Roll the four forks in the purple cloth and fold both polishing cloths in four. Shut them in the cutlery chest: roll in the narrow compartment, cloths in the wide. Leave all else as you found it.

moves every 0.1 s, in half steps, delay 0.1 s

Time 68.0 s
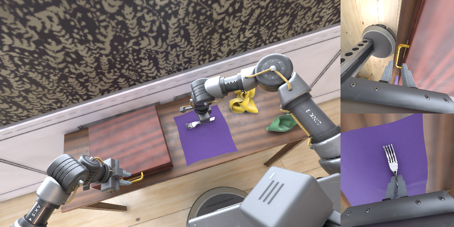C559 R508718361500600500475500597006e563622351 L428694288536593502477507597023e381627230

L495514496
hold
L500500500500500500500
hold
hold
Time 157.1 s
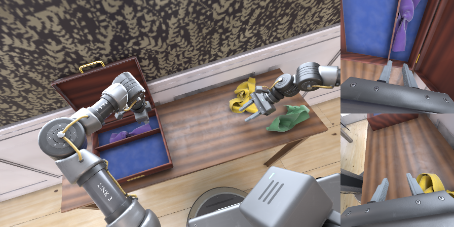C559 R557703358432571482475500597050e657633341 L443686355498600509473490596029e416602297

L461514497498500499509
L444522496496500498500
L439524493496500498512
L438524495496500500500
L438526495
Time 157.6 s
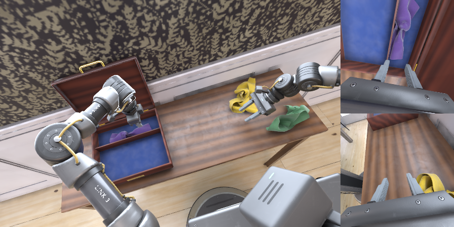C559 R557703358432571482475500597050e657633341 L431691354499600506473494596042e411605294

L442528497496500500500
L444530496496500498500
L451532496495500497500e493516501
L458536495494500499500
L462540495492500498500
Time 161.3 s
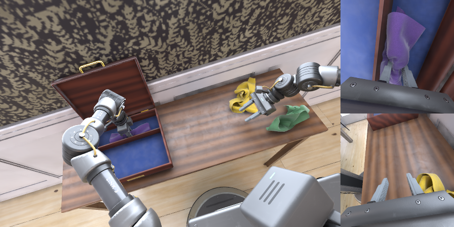C559 R557703358432571482475500597050e657633341 L413719351502600490473510596027e412624301

hold
L500502500500500500493
hold
L500500500
hold
L500500500500500500493
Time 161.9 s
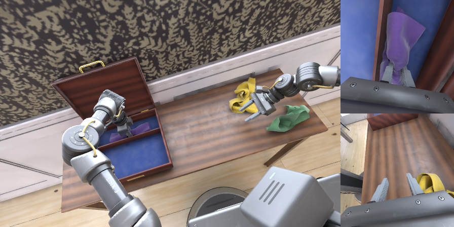C559 R557703358432571482475500597050e657633341 L413719351502600490473510596021e412624301

hold
hold
L497500501
L497500501500500500494
hold
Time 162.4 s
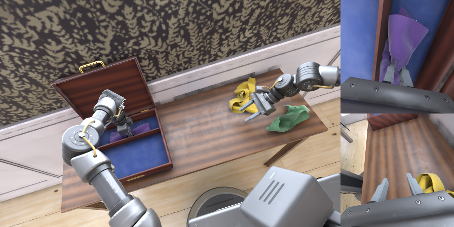C559 R557703358432571482475500597050e657633341 L413719351502600490473510596011e412624301

hold
hold
L500500500500500500494
L500500500500500500494
L500502500500500500495
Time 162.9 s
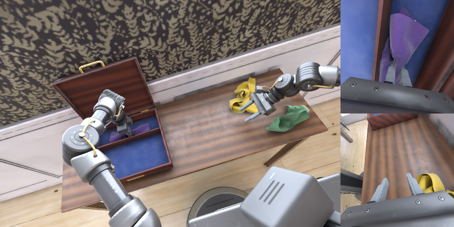C559 R557703358432571482475500597050e657633341 L413719351502600490473510596010e412624301

hold
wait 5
L498494504502500501500
L499486506
L498478508504500500500
L498474508506500501500
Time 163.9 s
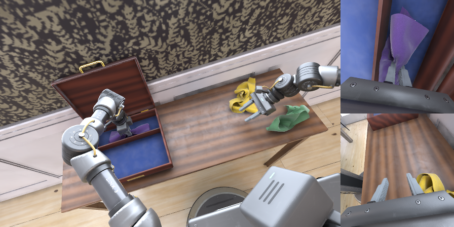C559 R557703358432571482475500597050e657633341 L413718352502600491473509596010e412623301

L497470507506500501500
L499464506505500503500
L499454502506500501500
L500442500508500502500
L501438498508500502500
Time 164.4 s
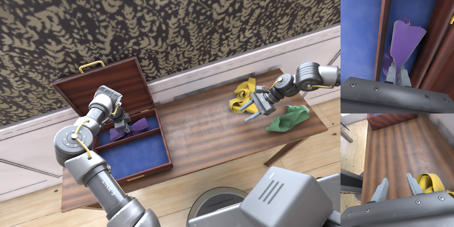C559 R557703358432571482475500597050e657633341 L412708354501600497473503596008e409616297

L500440500505500503500
L500462500504500502500
hold
hold
hold
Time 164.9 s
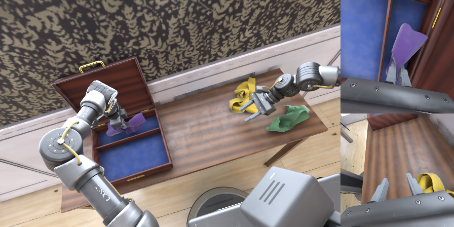C559 R557703358432571482475500597050e657633341 L413699353500600501473499596008e408612294

hold
L500498500
hold
hold
hold
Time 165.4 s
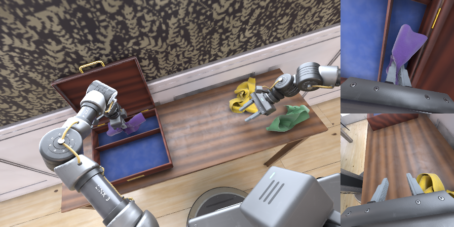C559 R557703358432571482475500597050e657633341 L412699354500600501473499596008e408612294

hold
hold
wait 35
L507468495
L515438492500502500500
L524420492
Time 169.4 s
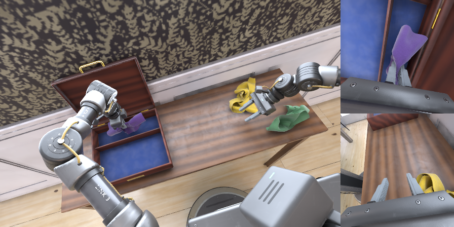C559 R556703358432571482475500597050e657633341 L413696353500600501473499596008e409609293

L528428491e514454489
L533446496e521456497
L540464499e524460500
L551476505e525470508
L561480507
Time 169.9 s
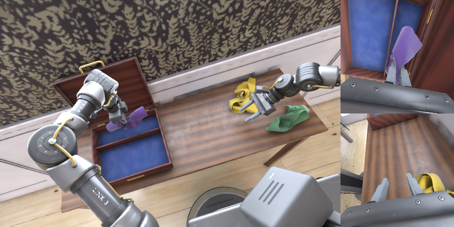C559 R557703358432571482475500597050e657633341 L421681352500600501474499597008e413598292

L569482509500502500500
L573486510
L574490513
L576494517e545484526
L578496517e553480528
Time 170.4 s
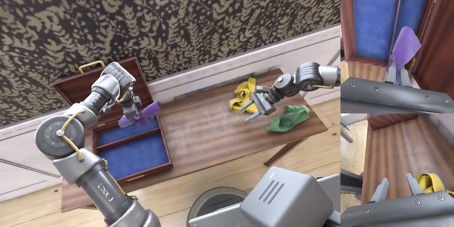C559 R557703358432571482475500597050e657633341 L439678355500600501475499597008e422596298

L578498517e552486530
L582500519e552494531
L585502521
L587504522
L589504523
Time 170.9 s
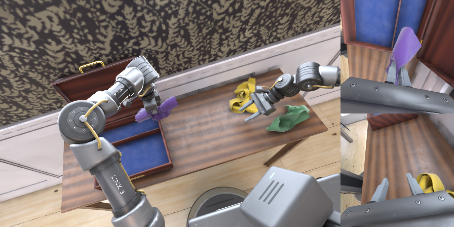C559 R557703358432571482475500597050e657633341 L459678360500600501475499597008e435594306

L587504522
L585506521
L577508519
L572510517
L567512519
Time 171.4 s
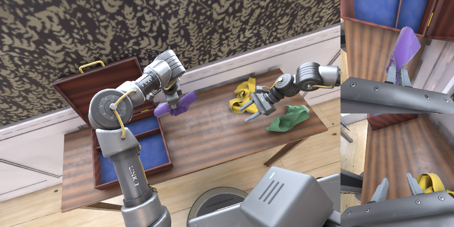C559 R557703358432571482475500597050e657633341 L481680366500600501475499597008e451597314

L562520519
L557530521e557520521
L551536522
L543542521
L533544518
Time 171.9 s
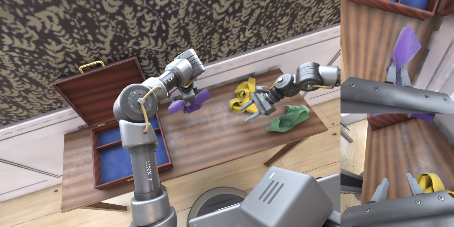C559 R557703358432571482475500597050e657633341 L495687371500600501475499597008e465603319

L522548515
L515552511
L509550509
L505542507
L503526504
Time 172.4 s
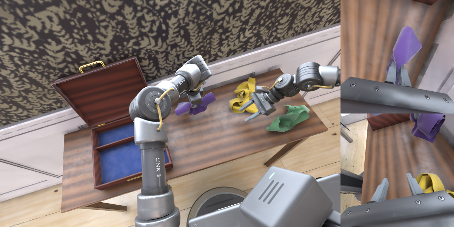C559 R557703358432571482475500597050e657633341 L500699374500600501475500597008e469612323

hold
hold
hold
hold
hold
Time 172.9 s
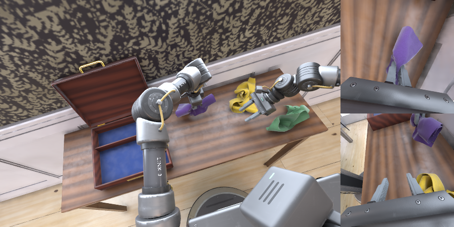C559 R557703358432571482475500597050e657633341 L500701375500600501475499597008e469613323

hold
hold
hold
hold
hold
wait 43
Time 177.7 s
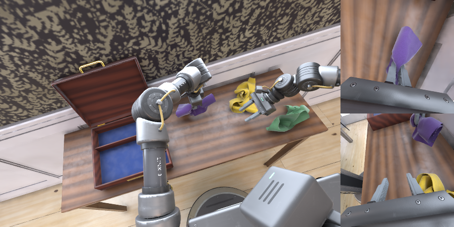C559 R557703358432571482475500597050e657633341 L500701375500600501475499597008e469613323

hold
hold
hold
hold
hold
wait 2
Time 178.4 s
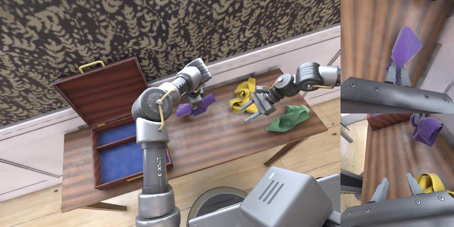C559 R557703358432571482475500597050e657633341 L500701375500600501475499597008e469613323

hold
hold
hold
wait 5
L500502500
L501514498
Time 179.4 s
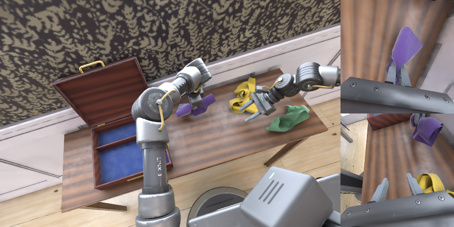C559 R557703358432571482475500597050e657633341 L500702375500600501475499597008e469613323

L502528496
L501538494
L501540494
L502538487
L504532482
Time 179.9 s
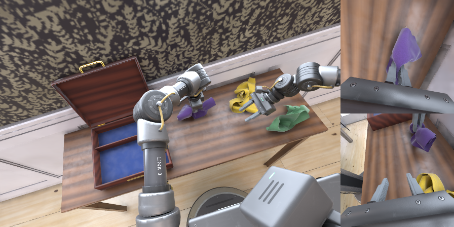C559 R557703358432571482475500597050e657633341 L501710373500600501475499597008e468619324

L505528476
L507524472
L508520470
L508518469
L507516468
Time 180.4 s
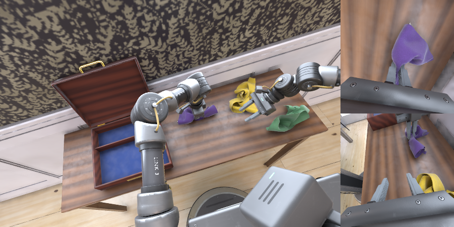C559 R557703358432571482475500597050e657633341 L502716367500600501475499597008e464622324

L508514470
L507512472
L506510474
L505508476498500499500
L505508476
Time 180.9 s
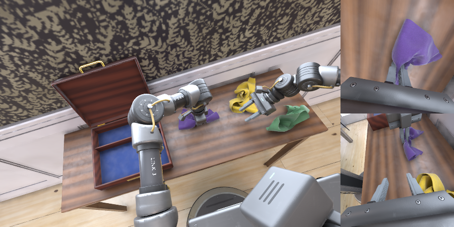C559 R557703358432571482475500597050e657633341 L504719360500600501475499597008e461623324

L505506480
L505506485
L503506490
hold
hold
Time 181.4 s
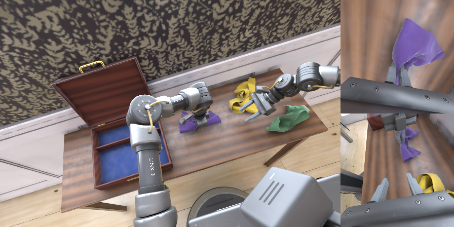C559 R557703358432571482475500597050e657633341 L505720357500600501475499597008e460623324

hold
hold
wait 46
L500504500500500500504
L500502500500500500511
L501500498
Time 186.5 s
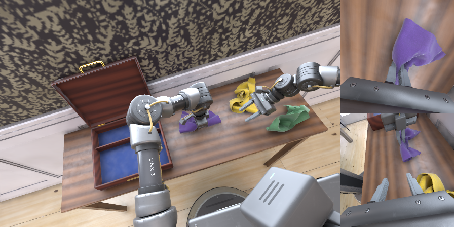C559 R557703358432571482475500597050e657633341 L505720357500600501475499597008e460623324

L500498500500500500515
L500496500
L500496500500500500504
L500496500
L500492500
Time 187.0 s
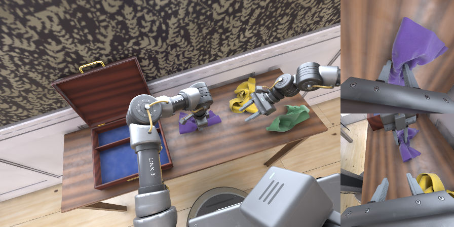C559 R557703358432571482475500597050e657633341 L505719357500600501475499597032e460623324

R500494500503500493500 L498480499
R500486500506500483500 L498466499
R498480499508500470500 L498454499
R496480498508500464500 L498450499
R489488504508500464500 L492456503
